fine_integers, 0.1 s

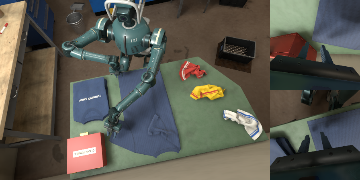R 294 -32 844, 0 1 -100, -48 88 0, 36. L 751 92 849, 61 -4 -79, 6 100 0, 38. Base. Camera 744 347 1843, -34 -20 -92, -33 94 -8
29373,-3237,84403,-7706,30395,69,3570,75069,9211,84927,681,24832,-290,3796,0,0,0

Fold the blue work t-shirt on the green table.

29330,-3268,84369,-7699,30394,74,3569,75062,9201,84836,685,24833,-286,3797,-4,1,-1
